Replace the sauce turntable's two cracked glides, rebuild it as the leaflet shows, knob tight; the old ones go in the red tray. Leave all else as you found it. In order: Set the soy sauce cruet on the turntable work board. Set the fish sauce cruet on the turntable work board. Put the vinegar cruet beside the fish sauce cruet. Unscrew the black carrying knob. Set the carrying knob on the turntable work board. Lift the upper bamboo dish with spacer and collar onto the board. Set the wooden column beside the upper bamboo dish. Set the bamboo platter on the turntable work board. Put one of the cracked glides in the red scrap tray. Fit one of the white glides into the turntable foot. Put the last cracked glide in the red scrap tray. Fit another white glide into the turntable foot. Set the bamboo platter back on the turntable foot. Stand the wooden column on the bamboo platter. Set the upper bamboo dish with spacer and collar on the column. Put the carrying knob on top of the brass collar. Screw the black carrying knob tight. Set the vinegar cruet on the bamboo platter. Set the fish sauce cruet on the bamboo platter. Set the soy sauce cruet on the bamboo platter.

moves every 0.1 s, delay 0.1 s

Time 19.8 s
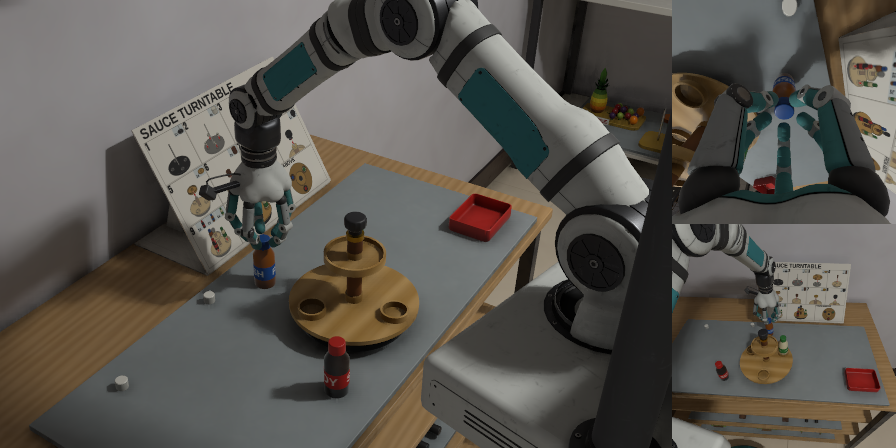C533 R468701551500600500535500594033t500475646i523492646m515520647r486520647l477492647e529581491

R518464498500507500500
R531467498500509500500
R542473497499509500500
R549481496499509500500
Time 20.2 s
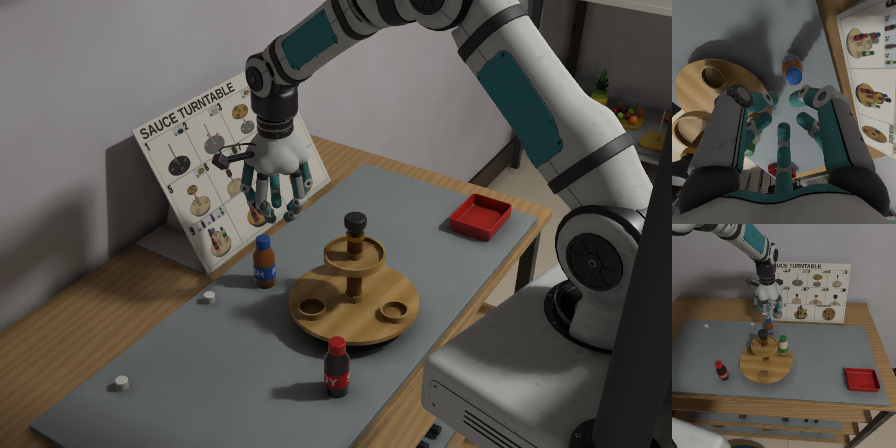C533 R480687550499600500546500589033t500475646i523492646m515520647r486520647l477492647e539569487

R553487496500510500500
R553493495500510499500
R549496496500509499500
R539499497500507499500
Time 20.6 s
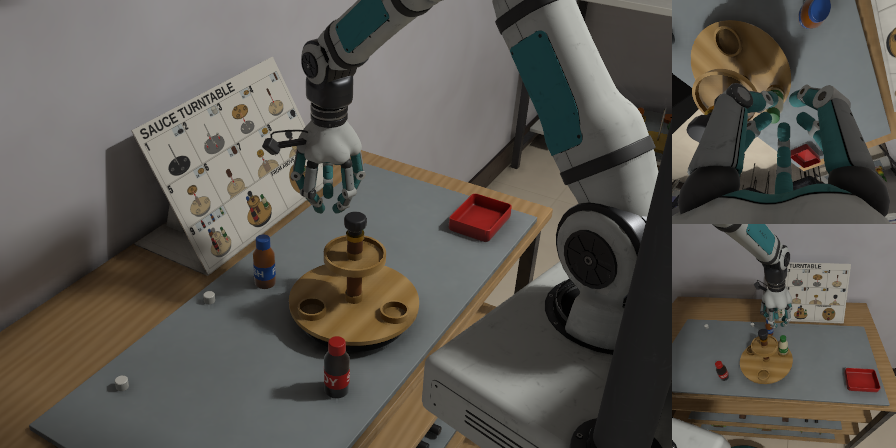C533 R502684548499600500558500581033t500475646i523492646m515520647r486520647l477492647e551559483

R527500498499505500500
R513500498
hold
hold
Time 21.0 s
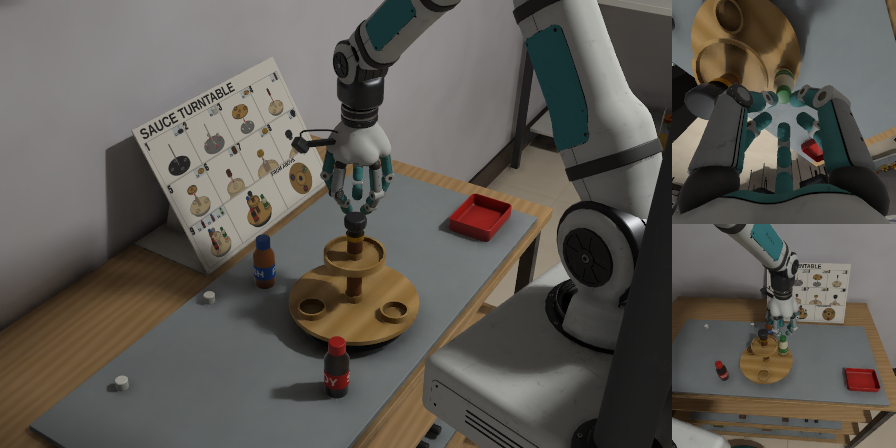C533 R509684548499600500562501579033t500475646i523492646m515520647r486520647l477492647e554557482

R501499500
hold
R501505500
R501515500501500499500
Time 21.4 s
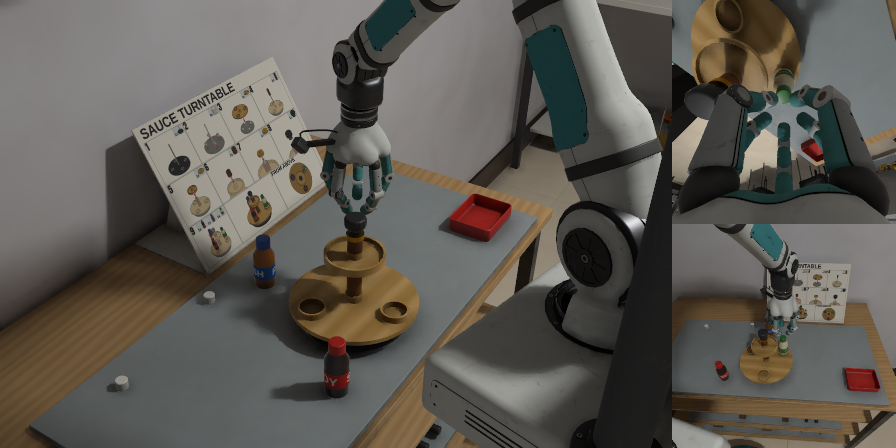C533 R509685548499600500562501579033t500475646i523492646m515520647r486520647l477492647e554558482

R501522499
R501524499
R501519500t500503500i497501500m498497500r502497500l503501500
R501510500t500505500i496502500m497496500r503496500l505502500
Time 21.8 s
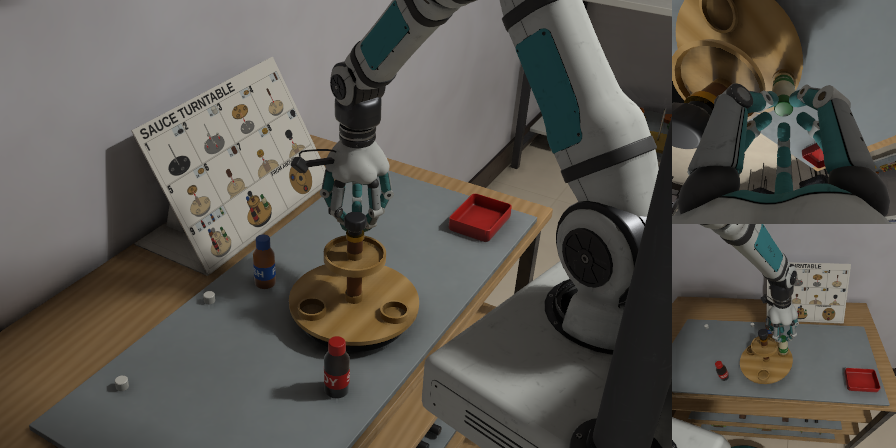C533 R509695548501600500562499579033t500475646i523492646m514520647r486519647l477492647e551562486

R502503499m497496500r503496500
Rt500505500i496502500m497496500r503496500l505502500
Rt500505500i496501500m497496500r503496500l505502500
Rt500501500i495501500m497496500r503496500l505502500
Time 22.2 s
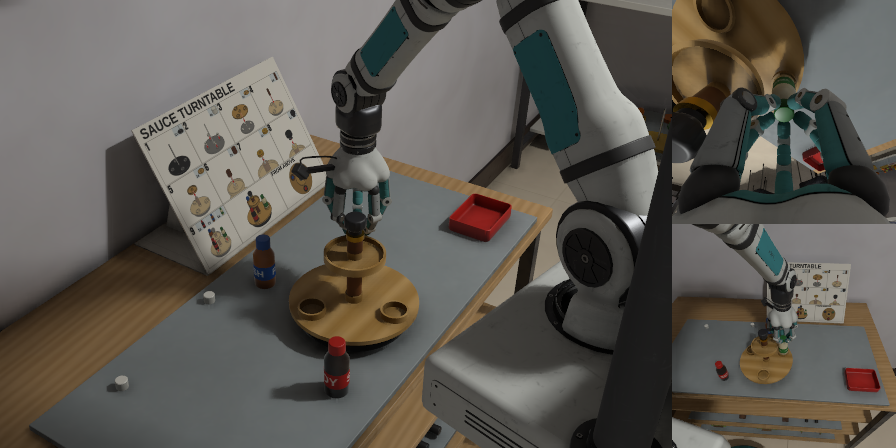C533 R510695548500600500562499579023t500481647i519494647m511516647r489515647l482494647e550562487

Rt500503498i496501497m497496497r503496497l505501497
R501495500t500509495i487504493m492489492r508489492l514504492
R501487500t500515491i480507487m488483487r513483486l521507486
R498480501500503501500t500516491i479507486m487482486r513482486l522507485
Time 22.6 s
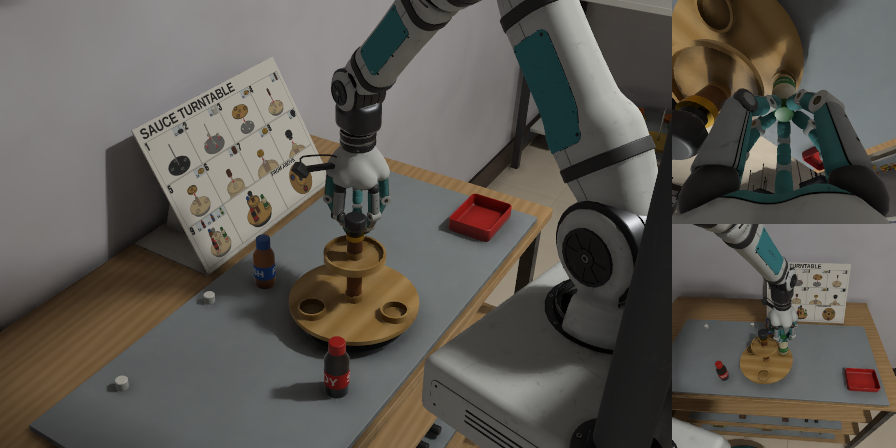C533 R509693548500600500562499579019t500481646i518494646m511514646r490514646l483495647e551561486

R494476503500507500500
R487481509500510500500m487483487
R478493516500512500500i480507487
R472505521500514500500
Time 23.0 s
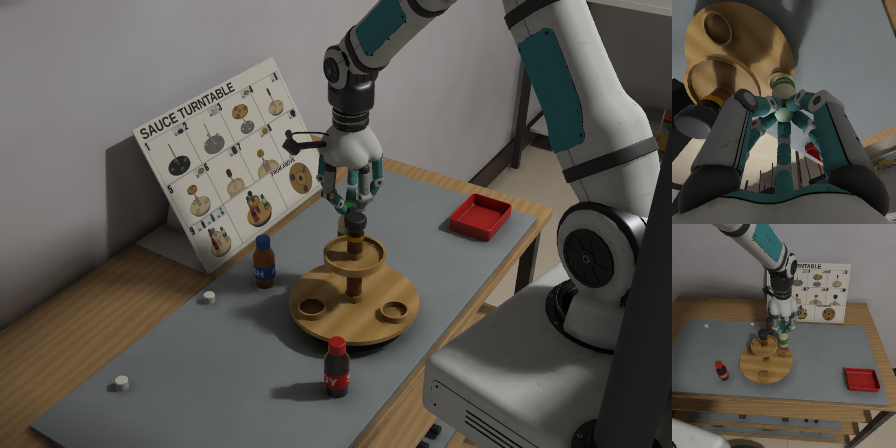C533 R503686552500600500572500569019t500482646i517494646m511514646r490514646l484495646e550562486

R468514522500515500500
R467520522500516501500
R469524522500517501500
R474525518501516501500
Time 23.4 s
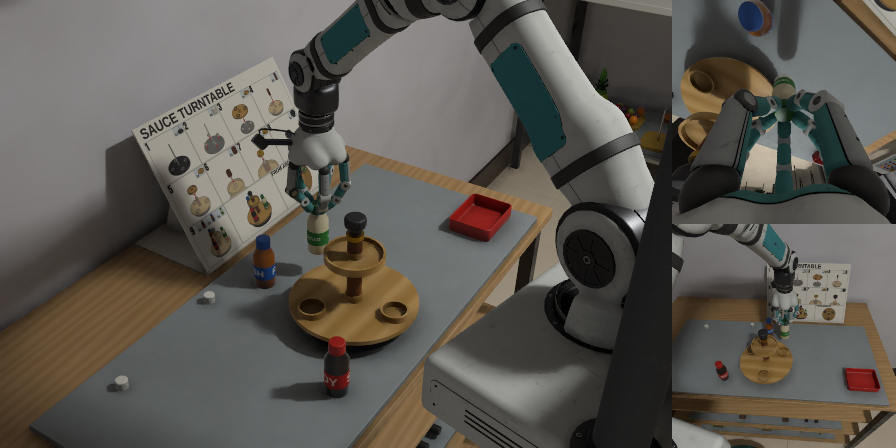C533 R489695562500600500587500550019t500482646i517494646m510514646r490514646l484495646e540575495

R481524513501513500500
R489519508501509501500
R496514503501505501500
R500509500t500508496i489504494m493491494r506491494l511503494
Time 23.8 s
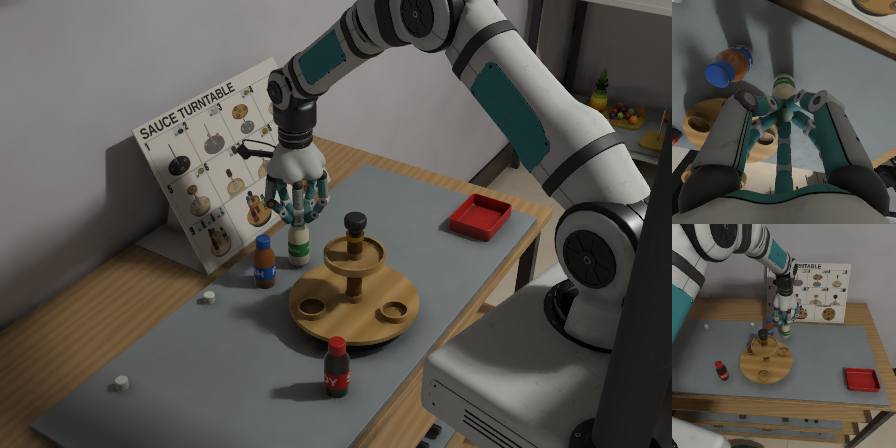C533 R483704566500600500593500537019t500482646i517494646m510514646r490514646l484495646e535584499

Rt500499500i499500500m500499500r500499500l501500500
Ri501500500m500501500r500501500l499500500
hold
Rt500500499i500500499m500500499r500501499l500500499
Rt500499499i501500499m501500499r499501499l499500499
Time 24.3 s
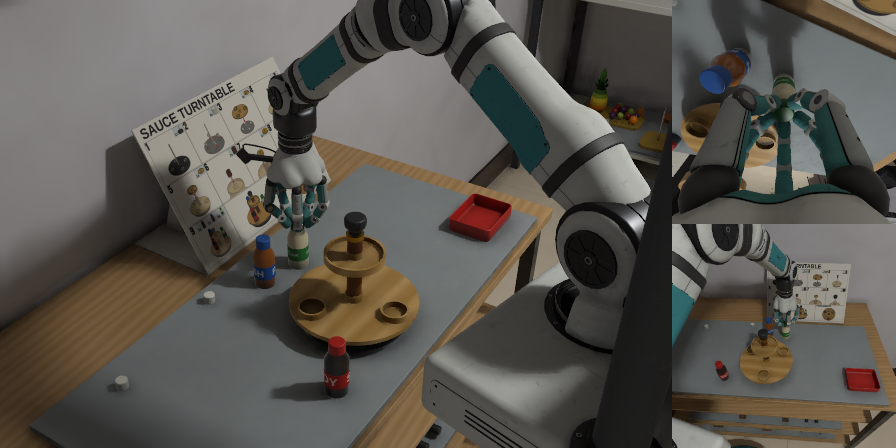C533 R483705566500600501593500537024t500480646i520494646m512516646r489516646l481494646e535584499

Rt500496499i503499499m502503499r498503499l497499499
Rt500496500i504499500m502503500r498503500l496499500
Rt500498500i503499500r499502500l497499500
Rt500499501i501499501r498502501l497499501
hold
Ri500500501
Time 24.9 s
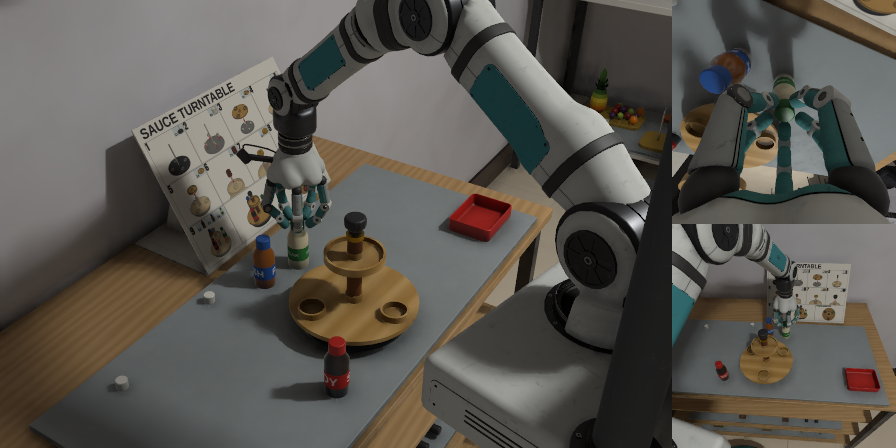C533 R483705565500600501593500537031t500476646i523492647m514519646r486519646l477493647e535584499

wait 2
R501489500m501501501
R502477499500502500500t500498500i502499500m502502501r499502500l498499500
R505464494500509500500t500494500i505498500m504505500r497505500l495498500
R509457488499515500500t500493500i506498500m504506500r496505500l494498500
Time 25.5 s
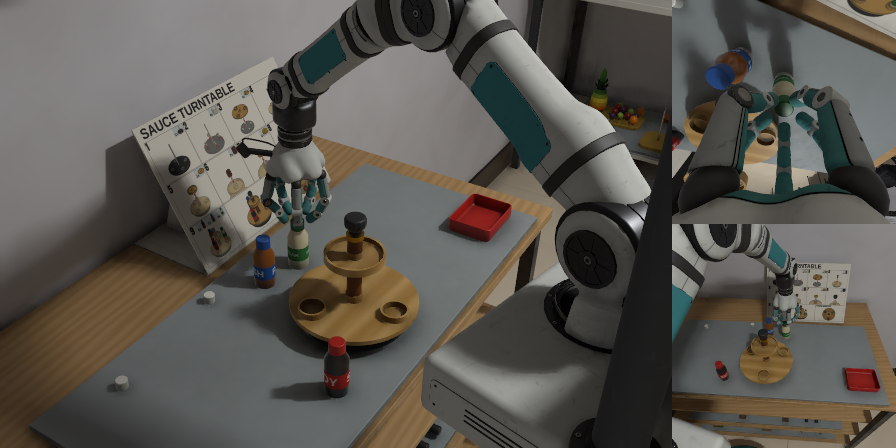C533 R483699565500600501594500534033t500475646i524492647m515520647r486520646l476493647e537579496

R514456480500518500500
R519461473500519500500i503499500l497499500
R522466468499520500500r499501500
R524470465499520500500
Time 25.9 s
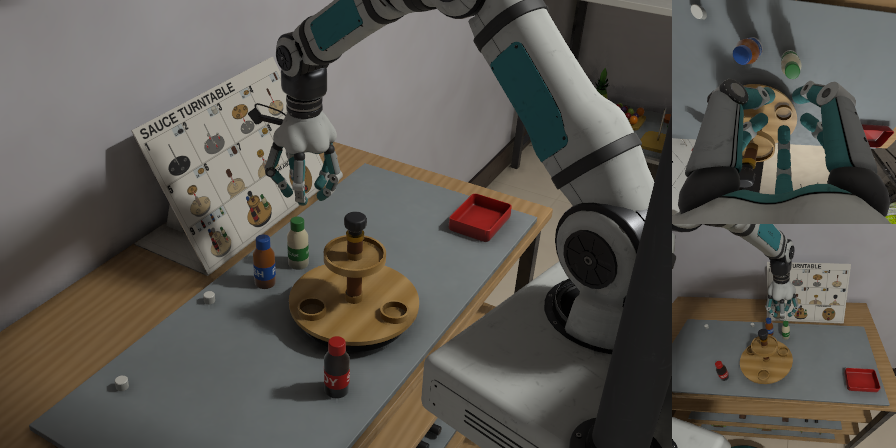C533 R490681556500600501600500507045t500469646i529490647m518525647r482524646l471491647e545564485

R526475462500519500500
R527479460500519500500
R527482460499519499500
R525485463499517499500
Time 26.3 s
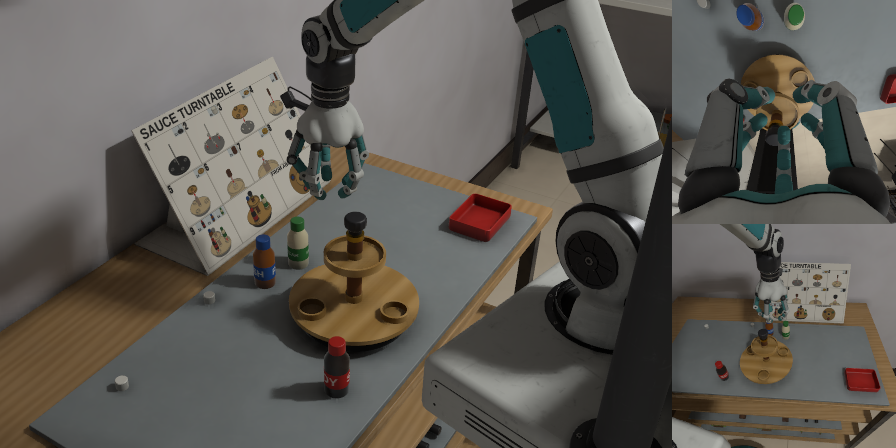C533 R501671539499600501598501478046t500469646i529490647m518525647r482525646l471491647e556551471

R520489471499513500500
R514493480499509500500
R508497490499505500500
hold
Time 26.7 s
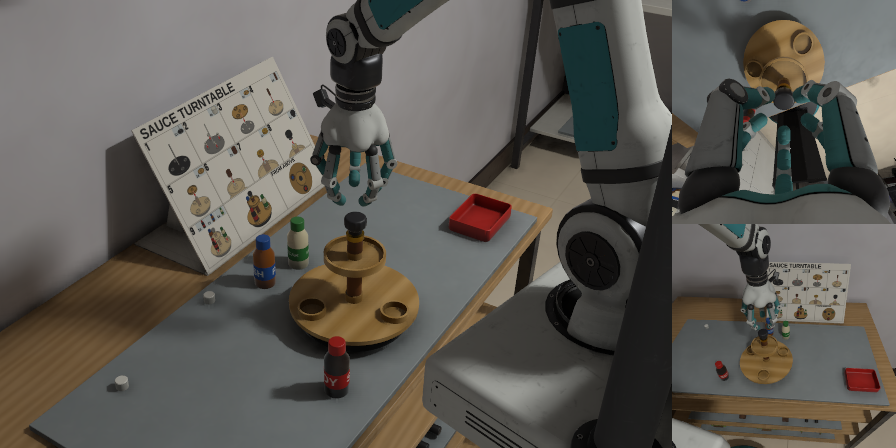C533 R508667528500600501592501461046t500469646i529490647m518525647r482525646l471491647e562547463

hold
R501499500
R502500499
R502506499
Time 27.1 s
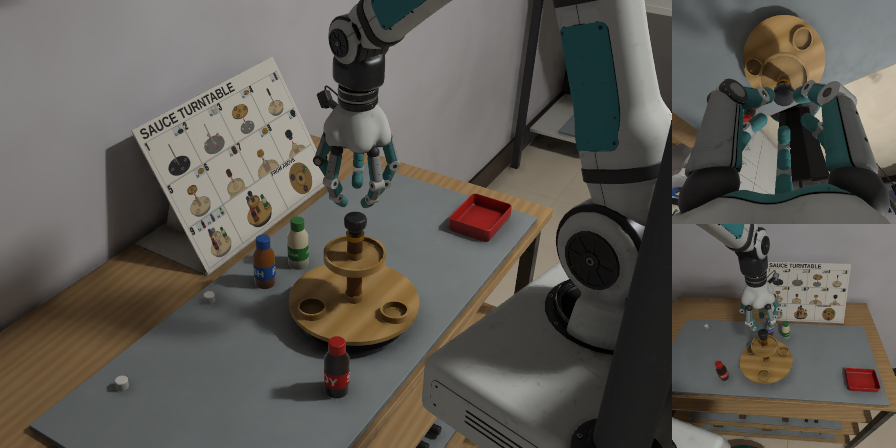C533 R508667528500600500592500460046t500469646i529490647m518525647r482525646l471491647e562547463

R501513500
R501521500
R501525500500500499500
R501520500
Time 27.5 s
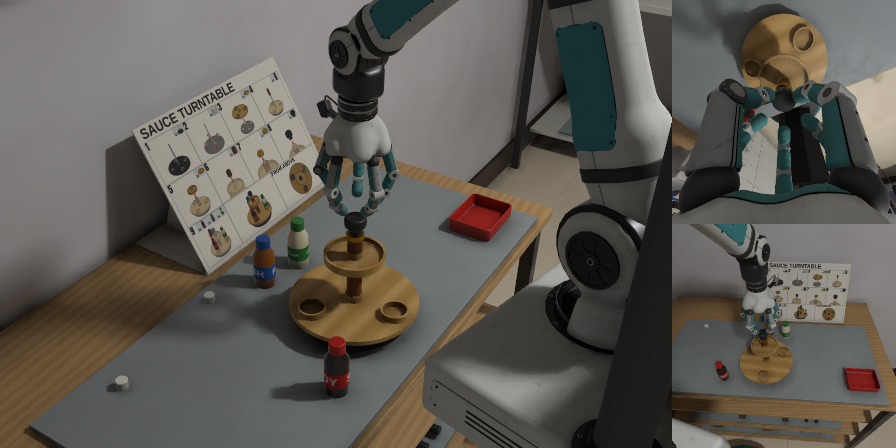C533 R509674528500600500592500460046t500469646i529490647m518525647r482525646l471491647e559549467

R501513500t500501500i498501500m499498500r501499500l502500500
R502506499t500504500i495502500m497496500r503496500l505501500
R502503499
Rt500504500i495502500m497496500r503496500l505502500
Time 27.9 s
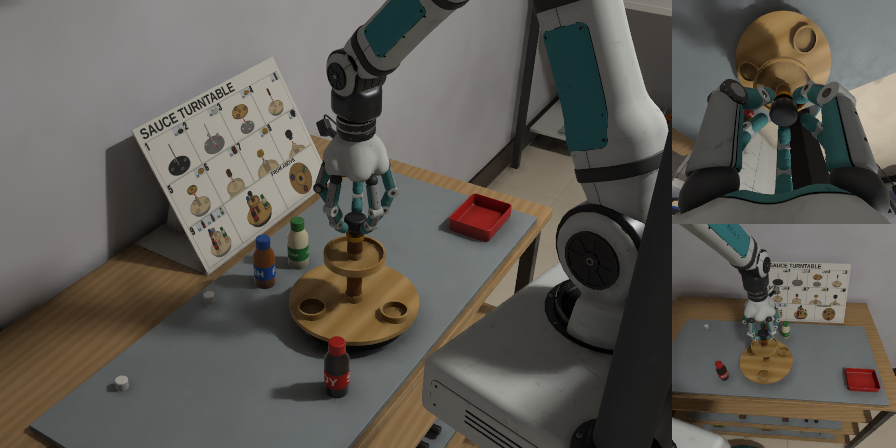C533 R509680528501600500592499460041t500471646i527491647m517523647r483523647l473491647e557550469

Rt500504500i495502500m497496500r503496500l505502500
Rt500504500i495502500m497496500r503496500l505502500
Rt500504500i499500500m497496500r503496500l503501500
R501500500500496501500t500502500m499499499r500500499l500500499
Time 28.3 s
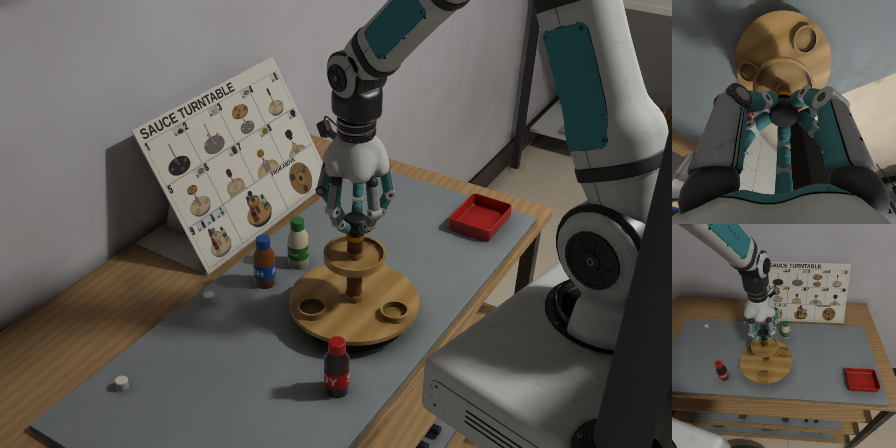C533 R509680528501600500592499460033t500475647i523493648m514520647r486520647l477492648e557550469

R501500500500478500500t500508496i485505492m492489493r508488493l514505492
R502500500500459500500t500517490i472509483m484478484r516478484l527509483
R501499500500450500500t500524485i465511475m481470476r522472476l534514475
R502498499500448500500i466507477m485469477r524475477l532518476
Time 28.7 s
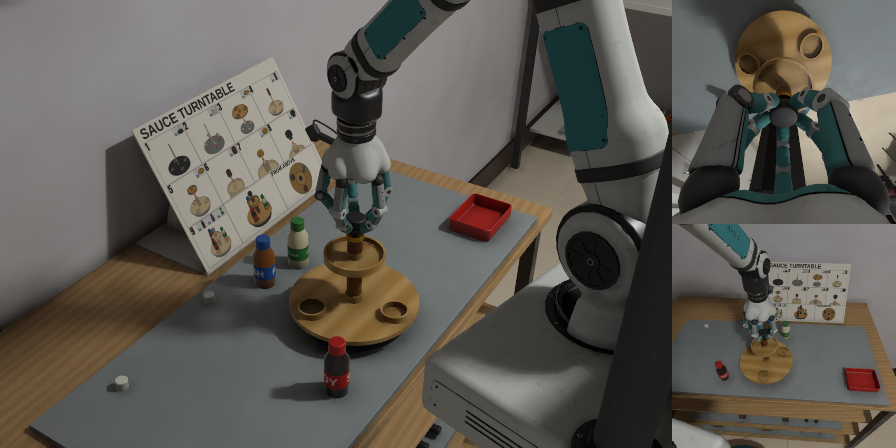C533 R508680528500600500600500500029t500477646i521496646m509520646r483516646l479489646e557550469

R502498499499447500500i467505478m488468478r526476477l531520476
R502498499499447500500
R502498500500447500500i466506477
R501498500500447500500
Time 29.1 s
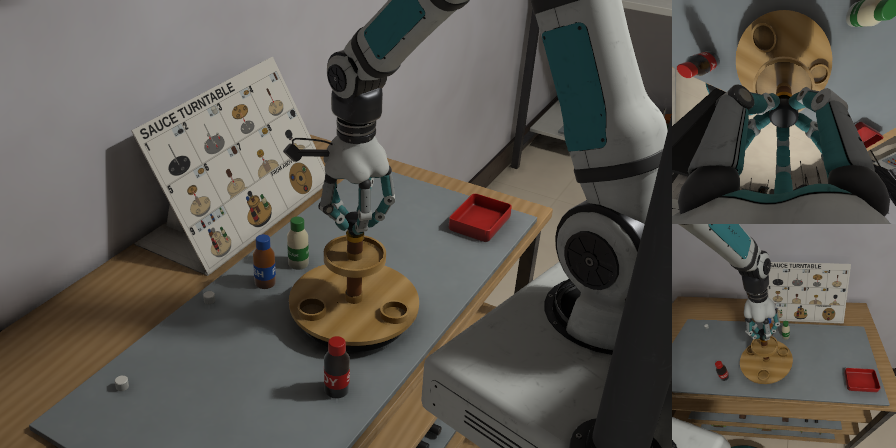C533 R509680528501600500570500571028t500478645i521494646m512519646r487518646l479491646e557550469

R501499500500448500500i466509476m484470477r521474477l530517477
R501499500499448500500
R501499500499448500500
R501499500499448500500
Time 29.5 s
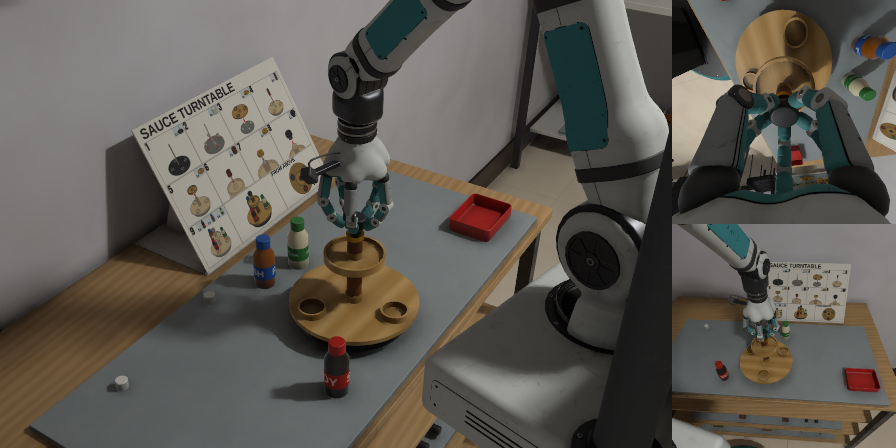C533 R509680528500600500499500600028t500478645i521493646m513518646r488518646l479492646e558550469

R501499500500448500500
R501499500500447500500
R501499500500447499500
R501499500500448499500r519474478l530518477
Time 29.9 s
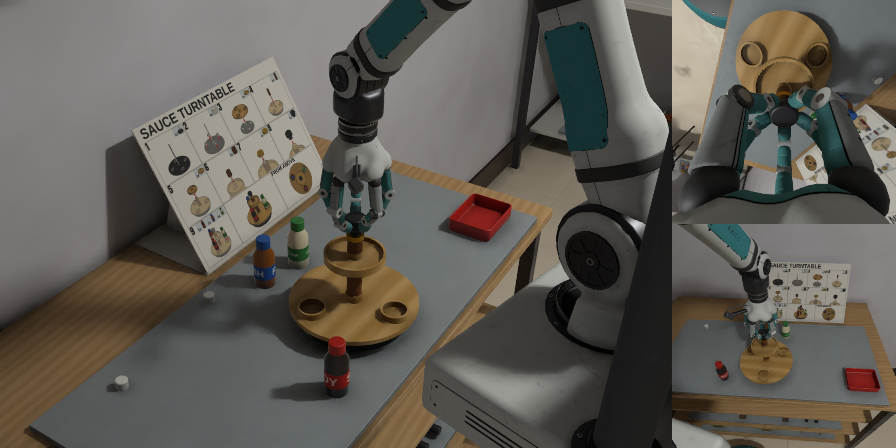C533 R509680528500600500428500570028t500478645i522493647m513518646r488518646l479492646e558550469

R501499500500448500500
R501499500500448500500
R501499499500448500500
R501499499500448499500
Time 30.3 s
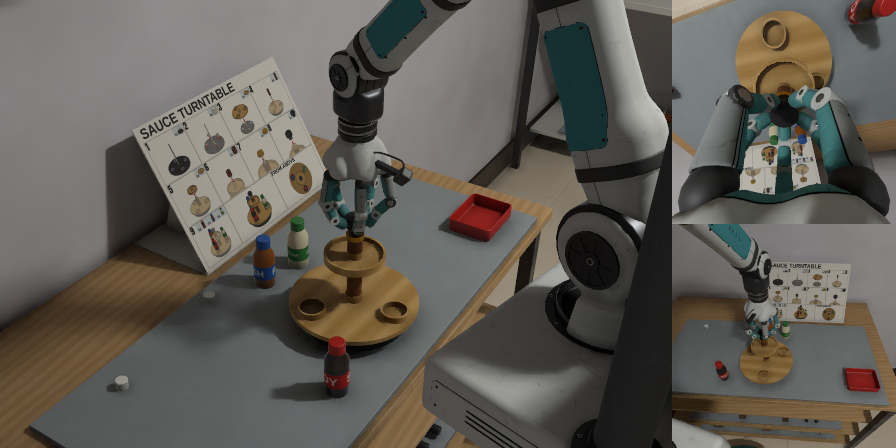C533 R508680528500600500400500499028t500478645i522493647m513518646r488518646l479492646e557550469

R502499500501448500500
R502499499501447500500
R502499500500447500500
R502499500500448500500
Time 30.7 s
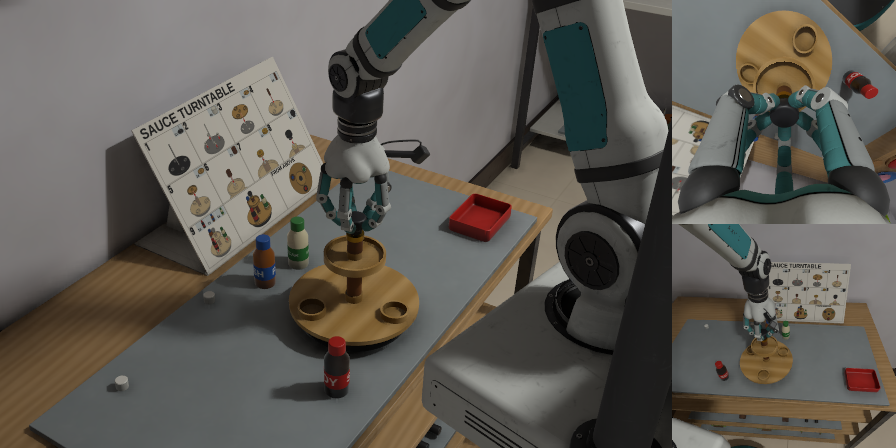C533 R508680528500600500430500428028t500478645i521493646m513518646r488518646l479492646e557550469

R502499500500448500500
R502499500501448500500t500517490i473508483m486476483r515478484l523514484
R502499500501448500500t500506497i490503496m495491496r505492496l509505496
R502499500500449500500t500499500i500500501m500500501r500501500l500500501
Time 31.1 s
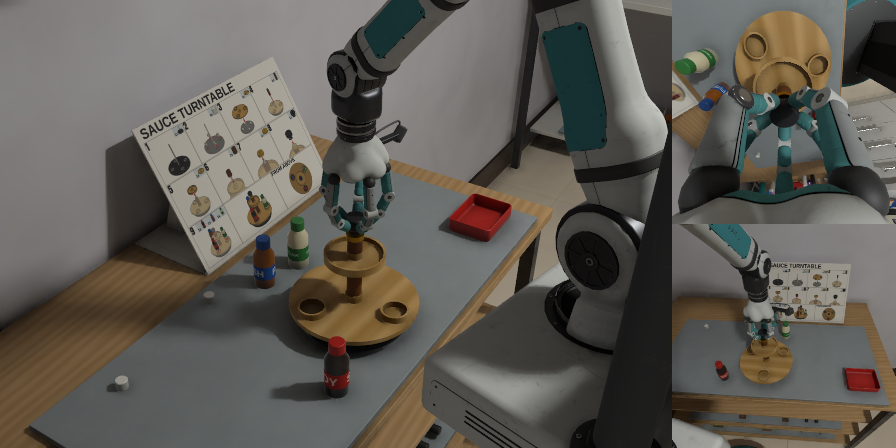C533 R508680528501600500501500400028t500478645i522493647m513518646r488518646l479492646e557550469

R502499500500463500500i500499500m501500500l499500500
R502500500500483501500i500499499m501500499r500501499
R502500500500512501500t500500499i500499499m501500499l500501499
R502499500500538500500t500497499i502499499m502501499r499502499l498500499
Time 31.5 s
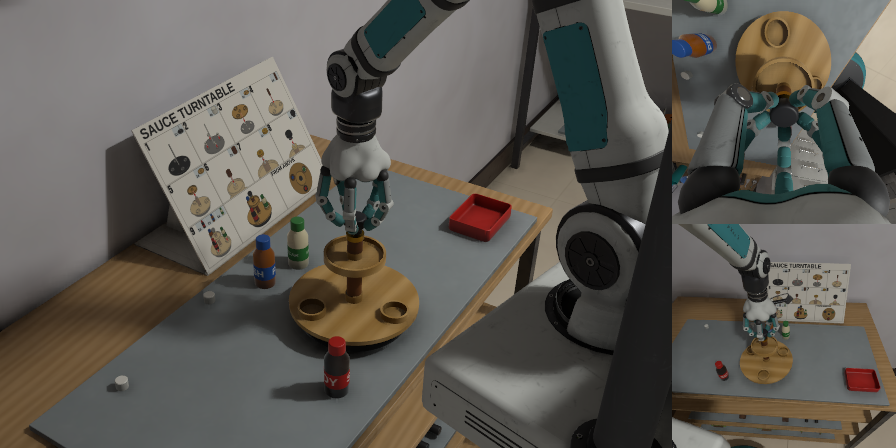C533 R509680528500600500541500409033t500476646i523492647m514520647r486520646l477491647e558550469

R501499500500550500500i503499500m502502500r499502500l497500499
R501499500501552500500t500497500i503500500l498499499
R501499500501552500500t500499500
R501499499500552500500t500500501i502500500m501502500r498501500l498499500
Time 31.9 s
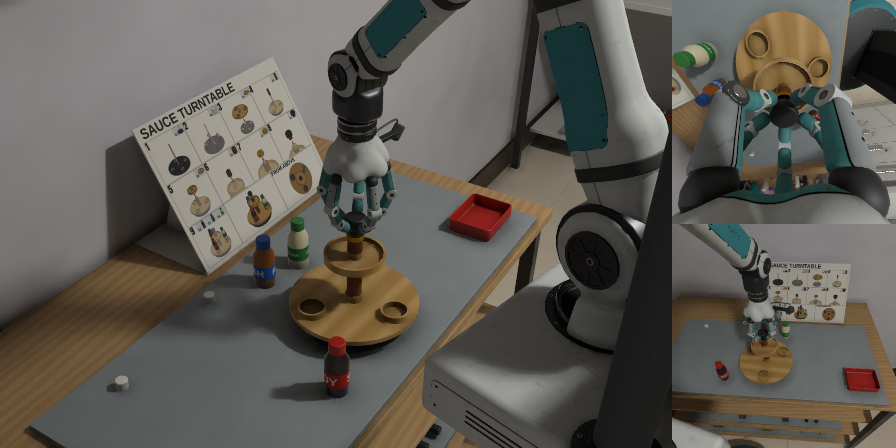C533 R509680528500600500469500405038t500473645i526491647m516522646r485522646l475491646e558550469

R501500499500553500500t500499501l498500501
R501500500500553500500
R501499500500552500500t500499501r499501501
R502499500500552500500
